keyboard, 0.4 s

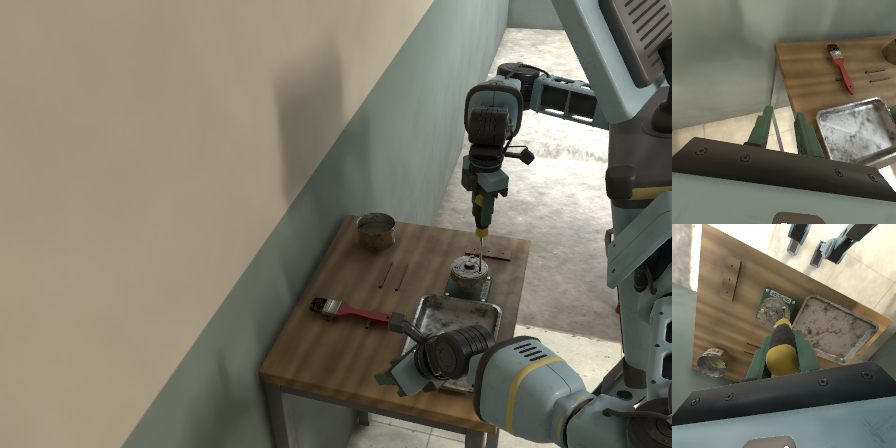R 256 825 1180, 0 100 0, 30 0 -95, 29. L 35 874 798, -51 71 49, 69 -1 72, 31. Base. Camera 1053, -4 57 82, 100 7 0

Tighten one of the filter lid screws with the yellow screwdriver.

R> d2 f2 w4 e40 x28
